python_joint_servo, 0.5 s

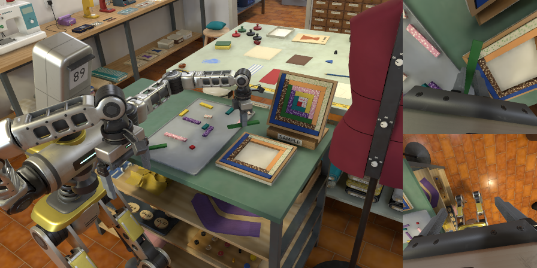R joints 150 17 -119 78 -34 99 -130, 394 -86 369, 0 0 -100, 0 -100 0, 110. L joints 82 96 -77 76 89 -95 25, 303 637 92, 0 0 -100, 71 -71 0, 18. Torso joints 317. Base. Camera 942 -504 927, -50 66 -56, 82 56 -8
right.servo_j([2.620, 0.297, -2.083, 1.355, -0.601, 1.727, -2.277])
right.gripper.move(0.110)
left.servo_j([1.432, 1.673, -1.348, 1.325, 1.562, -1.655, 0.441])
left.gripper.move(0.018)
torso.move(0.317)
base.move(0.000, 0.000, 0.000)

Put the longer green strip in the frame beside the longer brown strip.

right.servo_j([2.618, 0.305, -2.086, 1.379, -0.605, 1.709, -2.271])
left.servo_j([1.417, 1.559, -1.326, 1.436, 1.560, -1.655, 0.295])
left.gripper.move(0.000)
torso.move(0.323)
